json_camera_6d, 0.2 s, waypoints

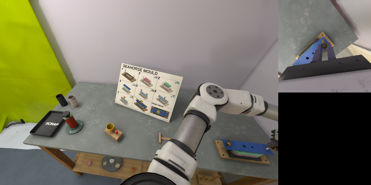R 611 245 502, 16 58 80, 81 39 -44, 17. Base. Camera 621, 0 -75 -66
{"arm": {"position": [0.611, 0.245, 0.502], "rotation": [0.570, -0.716, 0.402, 0.806, 0.393, -0.442], "gripper": 0.017}, "base": [0.000, 0.000, 0.000]}

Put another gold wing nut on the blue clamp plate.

{"arm": {"position": [0.611, 0.249, 0.507], "rotation": [0.570, -0.716, 0.402, 0.806, 0.393, -0.442], "gripper": 0.000}, "base": [0.000, 0.000, 0.000]}
